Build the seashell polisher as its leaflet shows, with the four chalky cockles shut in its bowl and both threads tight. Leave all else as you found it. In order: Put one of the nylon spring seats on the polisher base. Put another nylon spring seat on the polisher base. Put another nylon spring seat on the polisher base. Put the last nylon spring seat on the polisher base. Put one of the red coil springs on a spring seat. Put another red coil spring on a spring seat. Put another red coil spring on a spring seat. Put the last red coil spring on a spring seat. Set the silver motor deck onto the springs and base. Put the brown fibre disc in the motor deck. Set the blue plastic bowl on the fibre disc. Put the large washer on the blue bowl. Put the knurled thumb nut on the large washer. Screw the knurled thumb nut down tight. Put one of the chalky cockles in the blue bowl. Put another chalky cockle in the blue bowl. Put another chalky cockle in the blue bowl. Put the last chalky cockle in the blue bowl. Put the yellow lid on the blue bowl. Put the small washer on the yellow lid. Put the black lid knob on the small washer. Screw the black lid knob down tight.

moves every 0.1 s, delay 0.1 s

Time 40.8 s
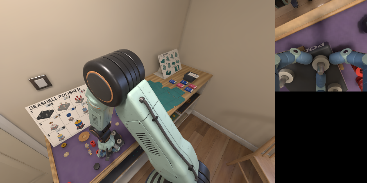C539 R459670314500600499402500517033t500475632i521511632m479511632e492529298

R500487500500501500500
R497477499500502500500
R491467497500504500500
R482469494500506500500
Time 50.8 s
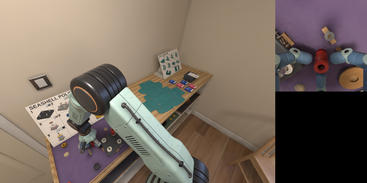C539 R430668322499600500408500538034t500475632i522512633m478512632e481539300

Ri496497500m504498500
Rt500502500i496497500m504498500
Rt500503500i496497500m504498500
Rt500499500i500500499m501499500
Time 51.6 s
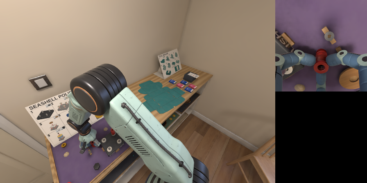C539 R431668322499600500408500538020t500481632i515509632m484509632e481539300

R500495500m506497496
R501489500
R505479500
R511471501500500499500
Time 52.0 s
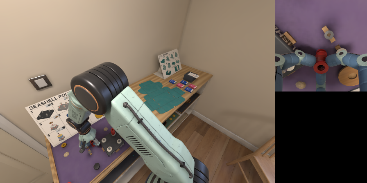C539 R431666322499600500408499538019t500482632i515509632m484508632e482537299

R526467503
R541469504
R551474504
R556482505
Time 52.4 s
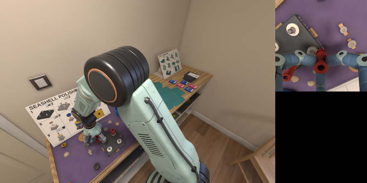C539 R444652323500600500408500538019t500482632i515509632m484508632e494527296

R556489505
R553495505i494496497m506498497
R540501503
R525504502
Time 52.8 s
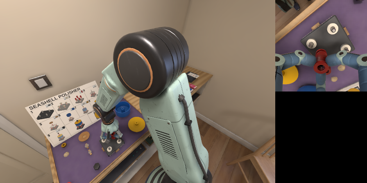C539 R465648326499600500408499538019t500482632i515509632m484508632e510518293

R512504501
hold
R500500500
hold
R500501500
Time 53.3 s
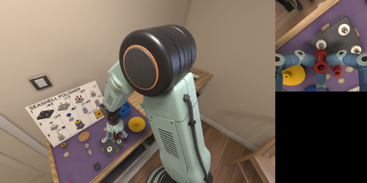C539 R472649326500600500408500538019t500482632i515508632m485509632e512517293

R500506500
R500511500
R500513500
R500512500
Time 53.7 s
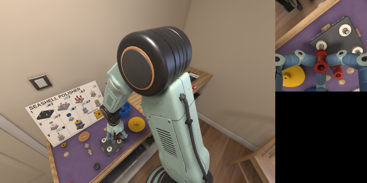C539 R472652326500600500408500538019t500482632i515508632m485509632e511518295

R500510499
R500510500
R500511500
R500511500
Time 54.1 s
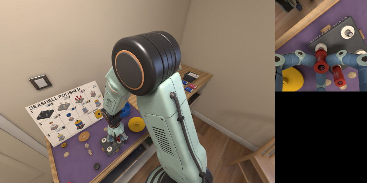C539 R472657326500600500408500538019t500482632i515508632m485509632e507520298

R501509500
R501505500
R500502500
hold
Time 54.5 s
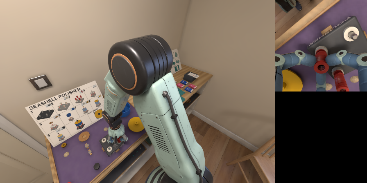C539 R473660326500600500408500538019t500482632i515508632m485509632e505522300

hold
Rt500503499i495497497m504498498
Rt500501499i498499499m501499499
Rt500499500i501500500m499501500
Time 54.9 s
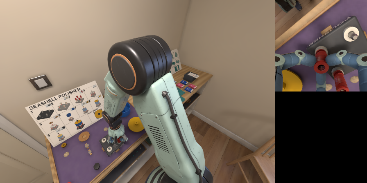C539 R472661326500600500408500538019t500482632i515508632m485509632e505522300

Rt500497500i503502500m497502500
Rt500495500i504503500m496503500
Rt500493500i506504500m495503500
Rt500496500
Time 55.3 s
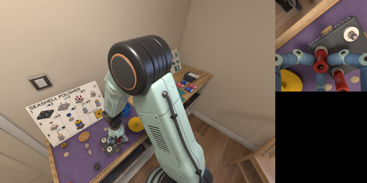C539 R472661326500600500408500538027t500478632i519511633m481511632e505522300

Ri503502500
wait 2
Rm500500501
R500499500
R500497500
R500490500
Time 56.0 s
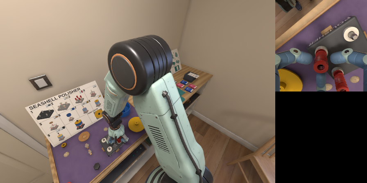C539 R472660326500600500408500538035t500475632i522513633m478513633e505522300

R499482499
R494472494
R487465488
R475468475
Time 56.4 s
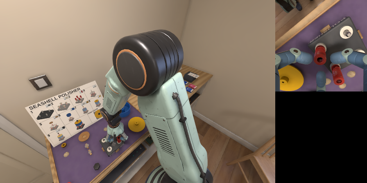C539 R471653325500600500408500538035t500475632i522513633m478513633e510519295

R464478464
R457489458
R453497454
R452505452
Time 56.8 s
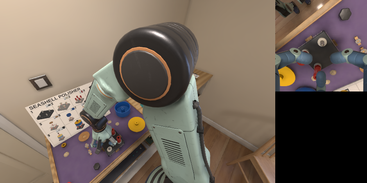C539 R458642311501600501408500538035t500475632i522513633m478513633e510516286

R454510453
R454515453
R453519454
R456523457
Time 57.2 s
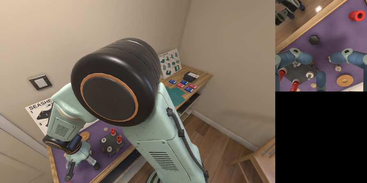C539 R438646289501600501408501538035t500475632i522513633m478513633e497521281

R460525460
R471526470
R482523482
R492514493
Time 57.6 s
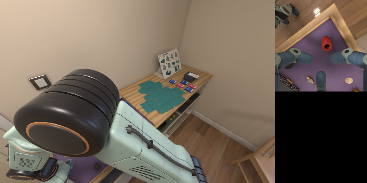C539 R423654273501600500408501538035t500475632i522513633m478513633e481531274

hold
R500500500
R500500500500499501500
hold
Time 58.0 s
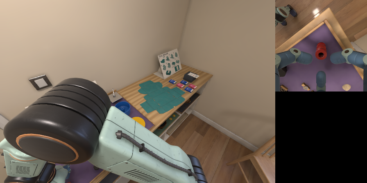C539 R420659270500600500408500538035t500475632i522513633m478512633e478533274

R500500500500500500500
R500502500
R500511500
R500521500
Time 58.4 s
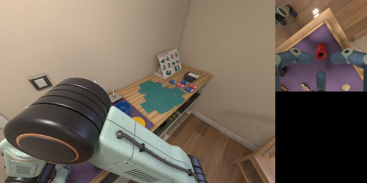C539 R420659270500600500407500538035t500475632i522513633m478512633e478533274

R501523500500501500500
R500518500
R500510500
R500503500
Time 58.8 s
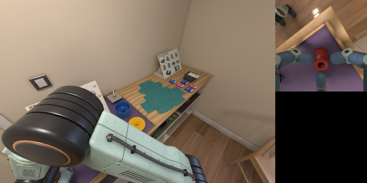C539 R420668270500600500408500538035t500475632i522513633m478512633e474538274

hold
hold
Rt500505501i495497500m505497500
hold
hold
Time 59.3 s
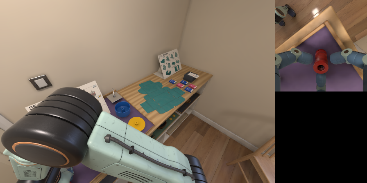C539 R420668270500600500408500539030t500477633i521512633m480511633e473538274

Rt500504500i495497500m505497500
Ri495497500m505497500
Rt500504500m505497500
Rt500500498i498499498m502499498
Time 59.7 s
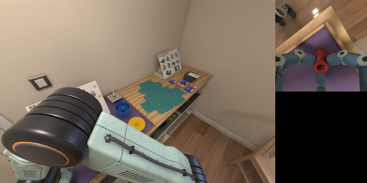C539 R420668270500600500408500539021t500481633i516509633m485509634e473538274

Rt500502497i496498496m504498496
Rt500504496i493496494m507496494
hold
R500499500
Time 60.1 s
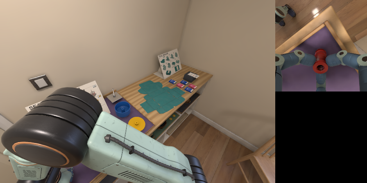C539 R420669270500600500408500539019t500481632i515509632m486508632e473538274

R500494500i494497497
R501488501
R504479507
R508470516
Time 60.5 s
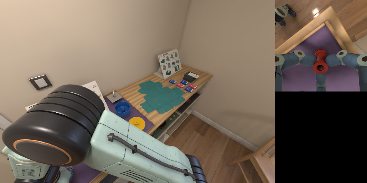C539 R420665271500600500408500538019t500481632i515508632m486508632e475537274

R516469532
R522472545
R527479553
R528485555
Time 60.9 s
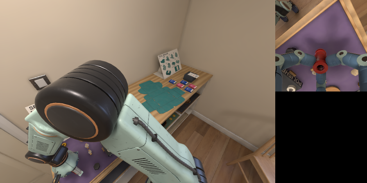C539 R427652286499600500408499538019t500481632i515508632m486508632e485528280

R528489557
R529492557
R529495556
R527499552
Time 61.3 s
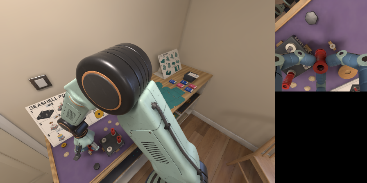C539 R439648311499600499408500539019t500481632i515508632m486508632e495524289

R520503540
R513505526
R506503513
hold
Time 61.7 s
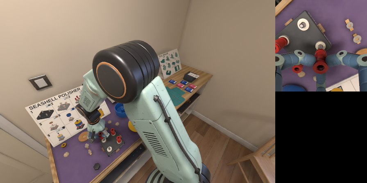C539 R447649327500600500408500538019t500481632i515508632m486508632e499524296

hold
hold
hold
R499507501i494496496m506495496
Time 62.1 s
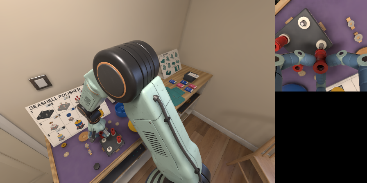C539 R447649327500600500408500538019t500481632i515508632m486508632e499524297

R498513501
R499514501
R499512500
R500511500
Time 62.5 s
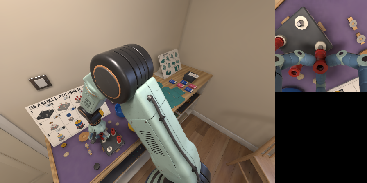C539 R446653327500600500408500538019t500481632i515508632m485508632e496526298

R500510500
R500511500
R500512500
R500509500
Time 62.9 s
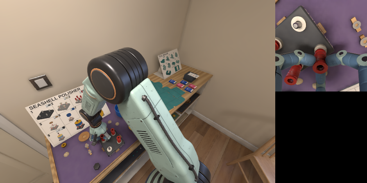C539 R446659327500600500408500538019t500481632i515508632m485507632e493529300

R500505500
R500502500
hold
hold
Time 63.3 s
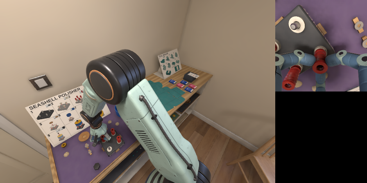C539 R446661327500600500408500538019t500481632i515508632m485507632e492530301

Rt500502499i497498498m503498498
R500500500t500501500i499500500m501500500
Rt500498500i502501500m498501500
Rt500496500i504502500m496502500
Rt500492500i507504500m491505500
Rt500492500i507505500m492505500
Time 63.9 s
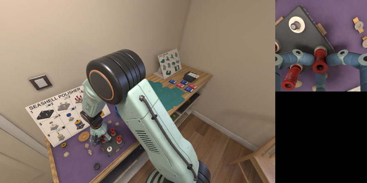C539 R446661327500600500408500538025t500478632i518509632m483509632e492530301

Rt500496500m495504500
hold
Rt500501500
Ri500500501
hold
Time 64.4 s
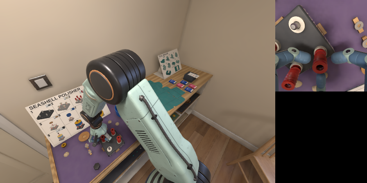C539 R446661327500600500408500538039t500472632i524514632m477513632e492530301

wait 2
R500499500
R500494500
R500486500
R501476504500496500500
R503465511500488500500
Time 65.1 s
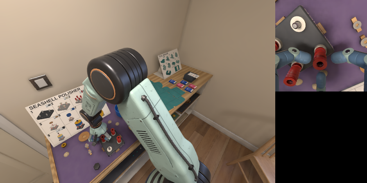C539 R446658327500600500408500538038t500473632i524514633m477513632e494528300

R508461524499479500500
R513464540499471500500
R516472552500464500500
R518481557500459500500
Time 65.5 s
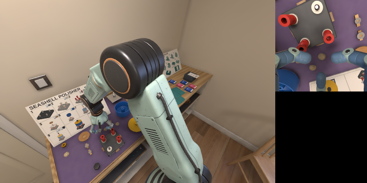C539 R450642338500600500400500510038t500473632i524514633m477513632e502523299

R519489558500457500500
R519494560500456500500
R519498560501457500500
R520503561501457500500
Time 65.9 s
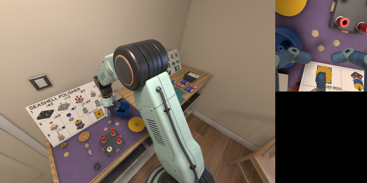C539 R456636360499600499410499456038t500473632i524514633m477513632e505527309

R519507560501461500500
R519512559501465501500
R515516548501473501500
R510518532501482500500
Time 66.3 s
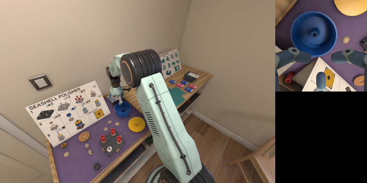C539 R465638390500600499458499409038t500473632i524514633m477513632e506538325

R505515516501491500500
hold
hold
hold
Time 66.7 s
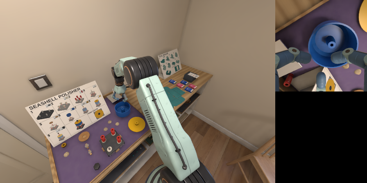C539 R468644400499600499474499403038t500473632i524514633m477513632e505545331

hold
R498487499500507500500
R497472497500516501500
R492462488500527503500
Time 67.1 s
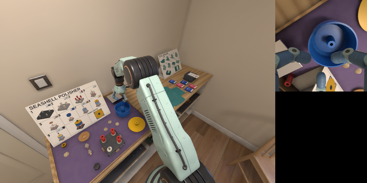C539 R468642399499600500470499405038t500473632i524514633m477513632e506544330

R485458480500537504500
R478463474499542504500
R474472472497543505500
R473476477496543505500
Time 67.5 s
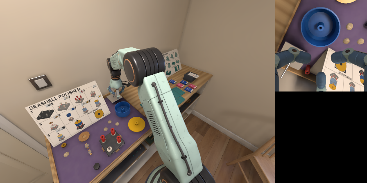C539 R461625391494600501427496432038t500473632i524514633m477513632e507534321

R473474485496544505500
R477473499495544505500
R481474513494545506500
R486484526494544506500
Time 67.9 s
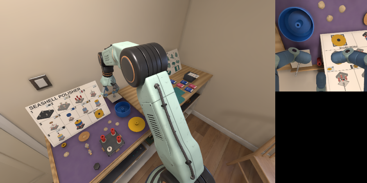C539 R450613385487599502401487492038t500473632i524514633m477513632e507530316

R491495534493545506500
R495508535492545506500
R498518532492543505500
R499524529492544506500
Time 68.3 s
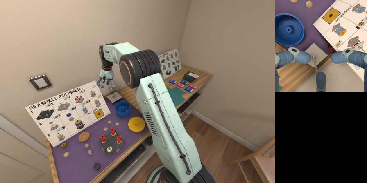C539 R445611397480598502419482557038t500473632i524514633m477513632e504538324

R499526527492543506500
R499528525491544506500
R498529524490543506500
R496531523489543507500
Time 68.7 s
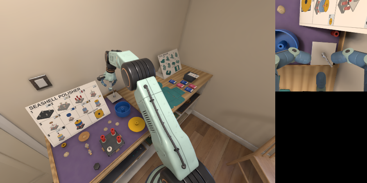C539 R444620408475597504465487593038t500473632i524514633m477513632e503548333

R495532523489543506500
R493533522489542506500
R488534520488541507500
R479534517487542507500
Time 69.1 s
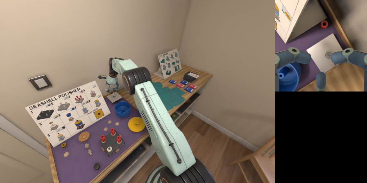C539 R441635420468595506537507593038t500473632i524514633m477513632e501561341

R470533513487542507500
R461532504487540507500
R458531497487538507500
R467528495490528506500
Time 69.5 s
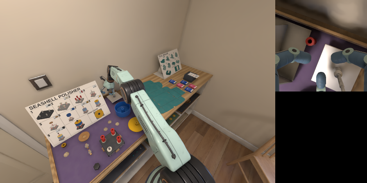C539 R429650425463593507582529550038t500473632i524514633m477513632e496581346

R480524495494518504500
R492514497497509502500
R498505499499503501500
hold
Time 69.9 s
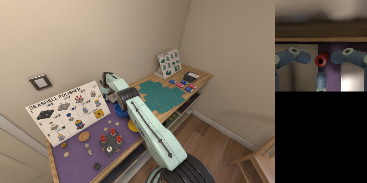C539 R419660422461591509591537519038t500473632i524514633m477513632e491590345

hold
R499508499504493499500
R499517497506487499500
R497521495504490499500
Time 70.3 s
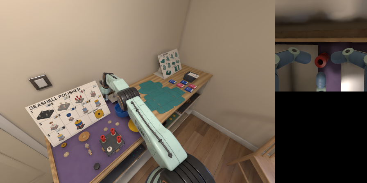C539 R419661422460591509590537523038t500473632i524514633m477513632e491590345

R496519496
R497512498
hold
hold
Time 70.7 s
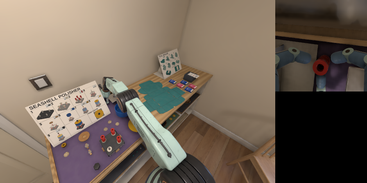C539 R418669421460591509588535533038t500473632i524514633m477513632e490593345

hold
R500500500t500505501i495497500m504498501
hold
Rm504498500
Rt500503500i495497500m505497500
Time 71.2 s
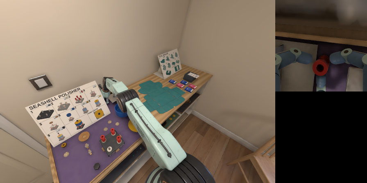C539 R418669421460591509588535532032t500476633i521512633m479512633e490593345

Rt500503500i495497500m505497500
Rt500503500i495497500m505497500
Rt500504500i498499500m501499500
Rt500500499i498499498m503499498
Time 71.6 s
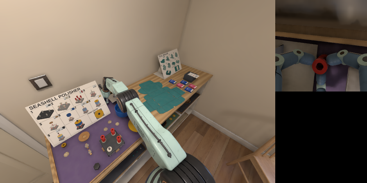C539 R418669421460591509588535532024t500479633i517509633m483510634e490593345

Rt500502497i495497496m506497496
Rt500504496i492496494m508495494
R501498500i492496495
R502493501
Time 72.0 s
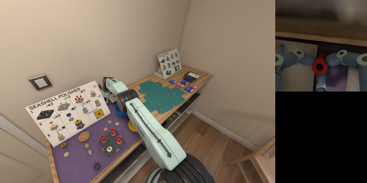C539 R418669421460591509588535532021t500480632i516508632m484509633e490593345

R505481503m507497496
R509468505
R516455506t500503499
R525446504
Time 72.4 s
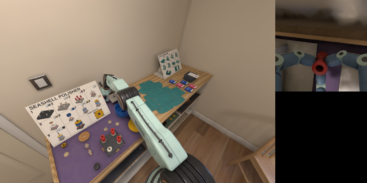C539 R420661422460591509588535532020t500481631i515509632m484509632e492588345

R535447496501500500500
R544453486
R547468472
R544483458500500499500
